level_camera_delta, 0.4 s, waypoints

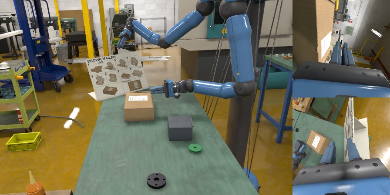R -203 289 1695, -36 67 -65, -62 34 70, 33. L 17 478 1251, -100 9 -3, -9 -100 0, 9. Base. Camera 616, -1 38 92, 100 4 0

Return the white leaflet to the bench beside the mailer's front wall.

R476491520485518489500 L501500500500500500501 B500500500
